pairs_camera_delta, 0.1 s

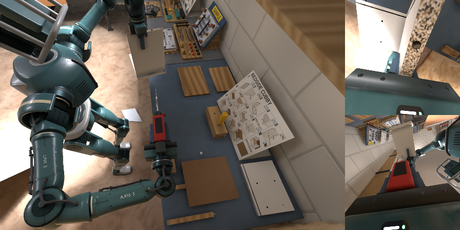R -51 45 600, -12 -85 51, -99 10 -8, 42. L -155 -356 818, 0 55 84, 36 78 -51, 16. Base. Camera 1712, 1 -53 -85

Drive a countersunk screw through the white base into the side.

R: position x=-6 y=+2 z=+2 rotation rx=-0.2 ry=-0.7 rz=-1.9 grip=-21 | L: position x=-1 y=-4 z=+0 rotation rx=-1.9 ry=+4.3 rz=+3.2 grip=-16 | base forward=+0 left=+0 turn_left=+0.0
